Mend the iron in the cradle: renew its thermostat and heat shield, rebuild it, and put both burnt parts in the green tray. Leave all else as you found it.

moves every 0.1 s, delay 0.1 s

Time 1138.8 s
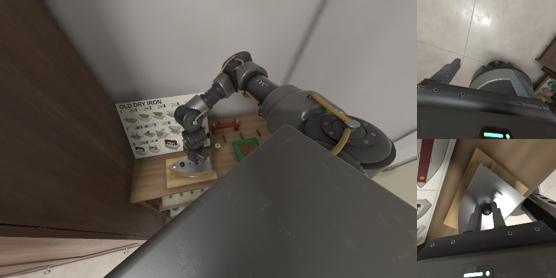C555 R487666331500600500594500467022e526569368 L431763139500600500468500595110e442644182 E460555

R500500499
hold
R500500499500510500490
R500500499500532500500
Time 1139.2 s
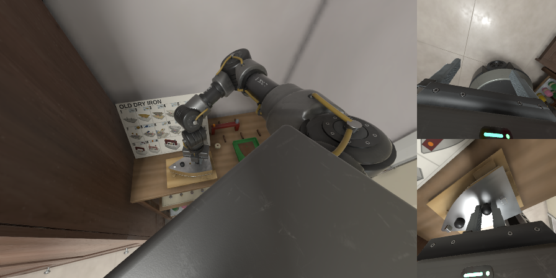C555 R487665331500600500599500489021e526568368 L431763139500600500468500595110e442644182 E460555

R500500499500542500500
R500500499500529500500
hold
hold
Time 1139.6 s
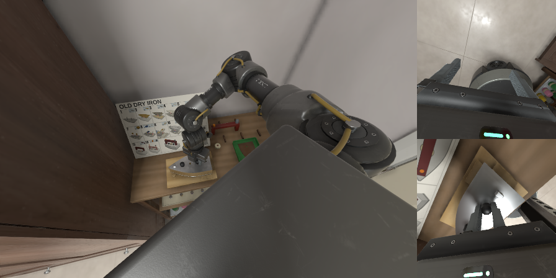C555 R487665331500600500587500452021e527570368 L431763139500600500468500595110e442644182 E460555

hold
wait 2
R500500499500502500512
hold
hold
